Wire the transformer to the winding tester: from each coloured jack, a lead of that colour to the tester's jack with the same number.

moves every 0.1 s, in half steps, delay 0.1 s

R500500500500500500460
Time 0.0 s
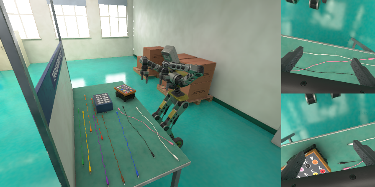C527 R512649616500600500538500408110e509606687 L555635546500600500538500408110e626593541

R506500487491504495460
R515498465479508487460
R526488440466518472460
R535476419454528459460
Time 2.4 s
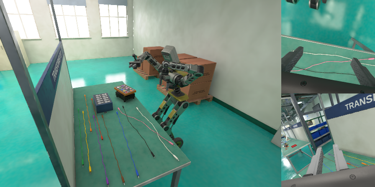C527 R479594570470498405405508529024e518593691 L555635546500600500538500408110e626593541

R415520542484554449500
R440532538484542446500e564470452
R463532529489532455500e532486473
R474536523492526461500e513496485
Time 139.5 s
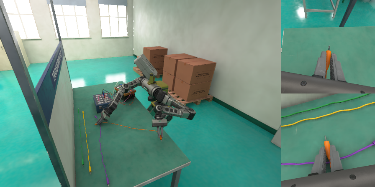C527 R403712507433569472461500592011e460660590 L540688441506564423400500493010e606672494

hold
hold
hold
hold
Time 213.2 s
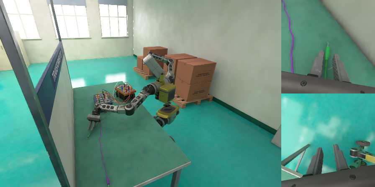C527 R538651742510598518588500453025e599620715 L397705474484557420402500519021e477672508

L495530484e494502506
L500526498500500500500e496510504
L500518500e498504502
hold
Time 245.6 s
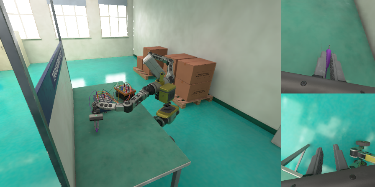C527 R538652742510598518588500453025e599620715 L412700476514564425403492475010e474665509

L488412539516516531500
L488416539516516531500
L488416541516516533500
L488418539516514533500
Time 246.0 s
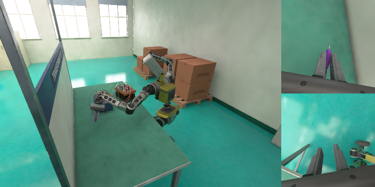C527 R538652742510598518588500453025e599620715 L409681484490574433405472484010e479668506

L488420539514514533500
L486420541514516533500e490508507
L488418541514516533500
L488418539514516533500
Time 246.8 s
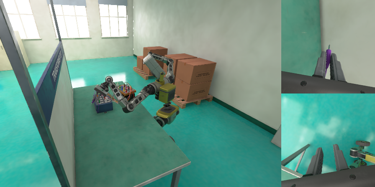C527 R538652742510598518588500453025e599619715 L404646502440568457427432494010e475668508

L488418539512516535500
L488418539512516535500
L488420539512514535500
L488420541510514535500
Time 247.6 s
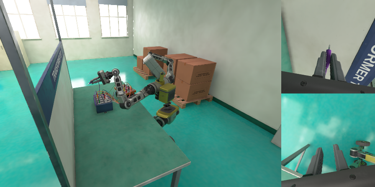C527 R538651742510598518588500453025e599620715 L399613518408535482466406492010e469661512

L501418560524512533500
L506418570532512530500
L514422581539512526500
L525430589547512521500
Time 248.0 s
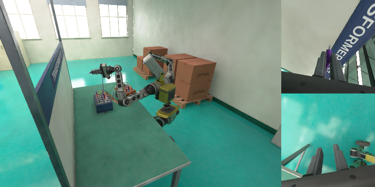C527 R538651742510598518588500453025e599620715 L399593533401512496490404473010e466656515

L533440594553514513500
L541454596560514501500e482450529
L543466594560512493500e484446531
L547476587561510487500
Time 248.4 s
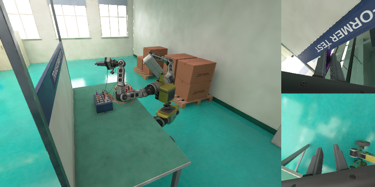C527 R538652742510598518588500453025e599620715 L407582553400504508492422438010e461648521

L547486587559510483500
L548490585559508479500
L548492583557506477500
L548492581557506475500
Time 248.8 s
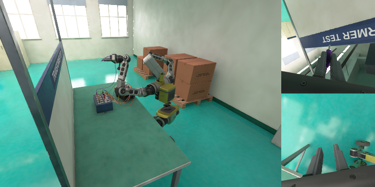C527 R538651742510598518588500453025e599620715 L417578572402512518479457412010e457637530

L548492579557504475500
L548492581557504475500e502452542
L548494581556502473500e508452534
L550492579556502473500e514450531
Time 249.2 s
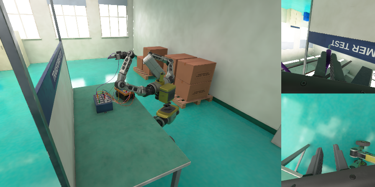C527 R538652742510598518588500453025e599620715 L428577589406520527473501404010e456627540

L550492581556502471500e518452529
L548492581556500471500e516456537
L548492581554500469500e516460541
L548494583554500467500e516462541
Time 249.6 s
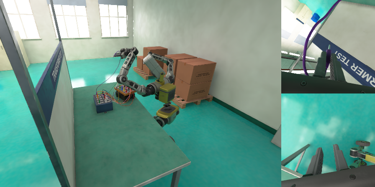C527 R538652742510598518588500453025e599620715 L438575606411527537477544413010e459616547

L550494581554498467500e516464543
L550502585550496465500e518466543
L545512589546494460500e517470549
L541530590538490458500e517472549
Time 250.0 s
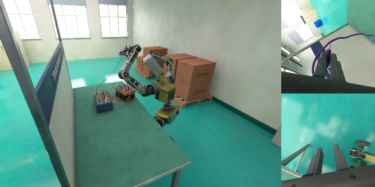C527 R538652742510598518588500453025e599620715 L449575624418533546495576436010e463608557

L535552590526488457500e517476549
L524574577508486460500e516480541
L513588563494486466500e514484535
L500594546479486473500e510490533
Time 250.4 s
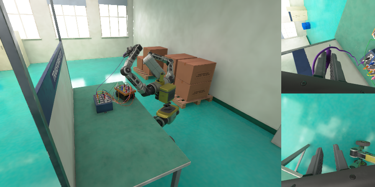C527 R538651742510598518588500453025e599620715 L455587642426551544525581448010e467603567

L492596534471488478500e506496530
L487598525467492482500e506496528
L485596521465492484500e508494528
L485596519463492484500e512494535
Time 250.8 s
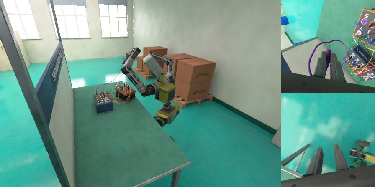C527 R538652742510598518588500453025e599620715 L453608649432569525541564435010e468601573

L485596521463492484500e512496543
L485594521465494484500e513498549
L487588519467494484500e507506552
L491556512478496491500
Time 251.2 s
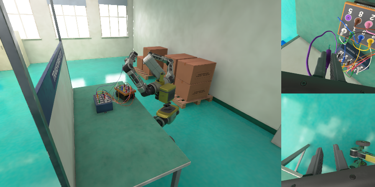C527 R538652742510598518588500453025e599620715 L450628653440580500551539423010e471601582

hold
hold
hold
hold
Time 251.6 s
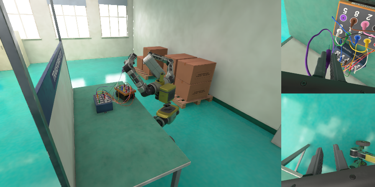C527 R538651742510598518588500453025e599620715 L449633654442581495553533422010e471602587

hold
L493540510484496493500e508502528
L487580517471494486500e507516560
L483602523463492484500e498536578
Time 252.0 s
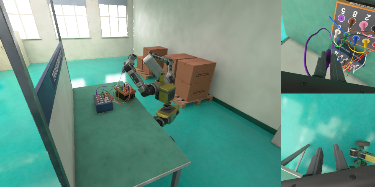C527 R538651741510598519588500453025e599620715 L448639655445583487555525421010e472602589

L485604521467492486500
L489606515474496491500
L493604510484498493500
L498584504
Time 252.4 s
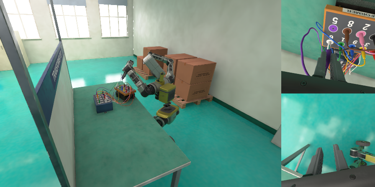C527 R538652742510598518588500453025e599620715 L445661659453582467560502420010e470611605

L500558500e490516507
L500530498
hold
hold
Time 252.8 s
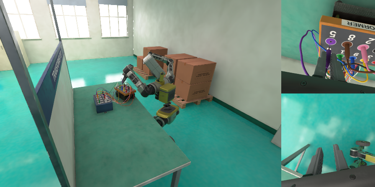C527 R538651742510598518588500453025e599620715 L445672659454582466560500420010e467616607

hold
L502504500
L504510498
L502514498
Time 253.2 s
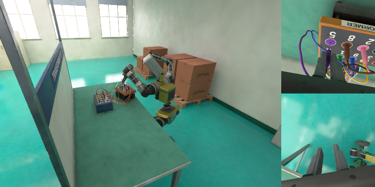C527 R538652742510598518588500453025e599620715 L446673659455582466560500420010e467616607

L500510500
L500510500
L500512500
L500512500
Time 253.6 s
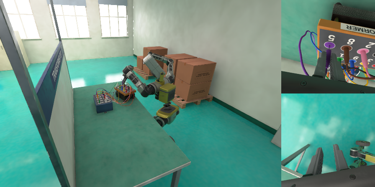C527 R538652742510598518588500453025e599620715 L446675659454582466560500420010e466617607

L502512500500500498500
hold
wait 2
L500502500
L500498500500500498500
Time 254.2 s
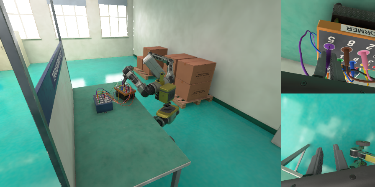C527 R538651742510598518588500453025e599620715 L446676659454582466561501420010e466617607

L498498502
L498498504
L498498504
hold
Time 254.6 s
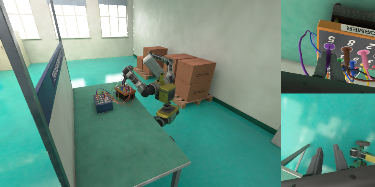C527 R538651742510598518588500453025e599620715 L446676659455582465561499421010e466618608

L498498504
hold
L498500504
L500510502
L504520500504500500500
L504532500504500496500
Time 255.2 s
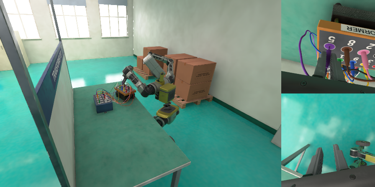C527 R538651741510598518588500453025e599619715 L446676659455582465561500421010e466618608

L506534502
L506534502502502494500
L504536502
hold
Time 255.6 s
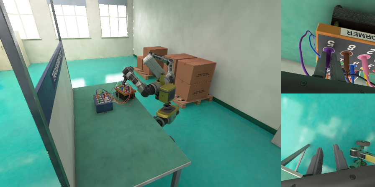C527 R538651741510598519588500453025e599619715 L446678659454582466561502421011e465619608

L504528502
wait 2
L502516500500500494500
L500506500498500496500
L500500498498500498500e506494500
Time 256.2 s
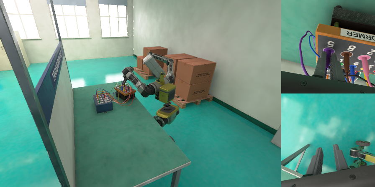C527 R538652741510598518588500453025e599620715 L446679659454582466561501421010e465619608

L500496498
hold
L500494498498500500500
hold
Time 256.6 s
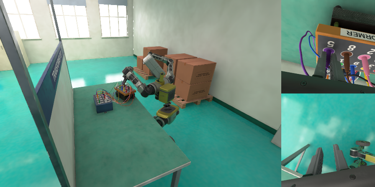C527 R538652742510598518588500453025e599620715 L446679659455583466561500420010e466618608

hold
L498496500500500500514
hold
L498500502
L500498502
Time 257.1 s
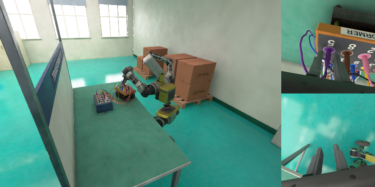C527 R538651742510598518588500453025e599620715 L445678659455583466561500420024e466618607

L502474502
L506446502
L512422507502506498500
L519412511502514498500
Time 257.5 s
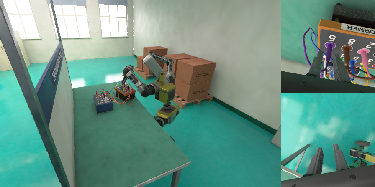C527 R538651742510598518588500453025e599620715 L446673660455583466560500420024e467616607

L533418518502528496500e527464489
L545432522502540496500
L549440525502546498500
L549444525500546498500
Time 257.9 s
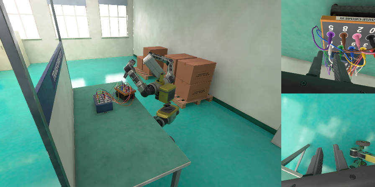C527 R538651742510598518588500453025e599620715 L451657663453584475548500412024e472609604

L549444525500546500500
L549446525500546504500
L545450522500544506500
L539458520500540506500e519480489
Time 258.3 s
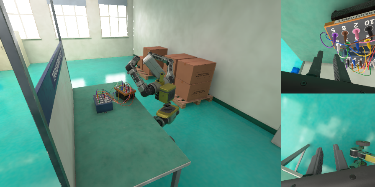C527 R538652742510598518588500453025e599620715 L463644669446584495511501401024e476605602

L525478513500530504500e511486489
L514498507500520504500
L504506502500510502500
hold
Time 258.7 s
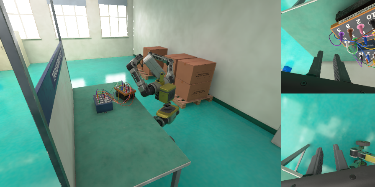C527 R538651742510598518588500453025e599620715 L469638672443582507488500401024e478602600

hold
hold
hold
hold
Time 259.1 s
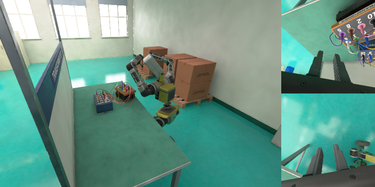C527 R538652742510598518588500453025e599620715 L469639672443582508486500401024e478602599

L498502500
hold
hold
hold
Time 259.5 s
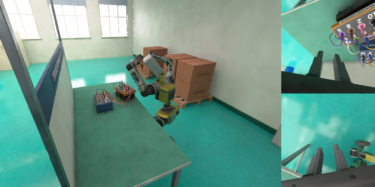C527 R538652742510598518588500453025e599620715 L469639672443582508486500401024e477602599

hold
hold
hold
hold
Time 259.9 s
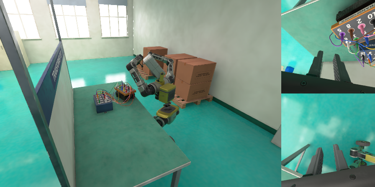C527 R538652742510598518588500453025e599620715 L469639672443582508486500401024e477602599

hold
hold
